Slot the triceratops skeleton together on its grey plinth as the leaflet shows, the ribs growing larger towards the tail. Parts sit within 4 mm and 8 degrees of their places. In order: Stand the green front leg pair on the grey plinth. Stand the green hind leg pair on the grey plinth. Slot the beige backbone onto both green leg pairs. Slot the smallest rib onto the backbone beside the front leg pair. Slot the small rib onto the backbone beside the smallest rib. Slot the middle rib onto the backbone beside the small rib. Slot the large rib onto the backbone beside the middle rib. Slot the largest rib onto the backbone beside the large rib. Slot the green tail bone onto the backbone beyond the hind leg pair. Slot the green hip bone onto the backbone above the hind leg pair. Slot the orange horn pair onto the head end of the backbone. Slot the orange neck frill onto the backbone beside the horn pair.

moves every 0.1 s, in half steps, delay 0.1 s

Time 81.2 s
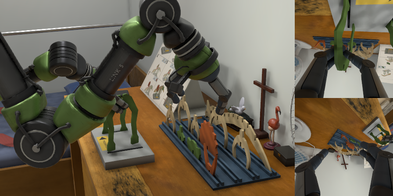C519 R522577465509586551415480549080t500451645i512548647m488548647e442587450 L475608547567574502491506599000t500505644i512496645m488495645e365593564

L499496503502530499500
L499498503502528499500
L498496501500524500500
L496498502500518500500
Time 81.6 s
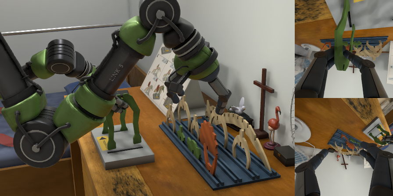C519 R522577465509586551415480549080t500451645i512548647m488548647e442587450 L475607548567574492506505600000t500505644i512496645m488495645e361592565

L498496501500512500500
L498498501
hold
L497500499499502498500
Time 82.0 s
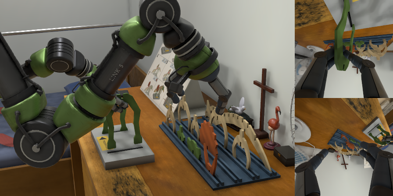C519 R522577465509586551415480549080t500451645i512548647m488548647e442587450 L475607548566574487513505599000t500505644i512496645m488495645e359592565

hold
hold
L496498502500500500500
hold
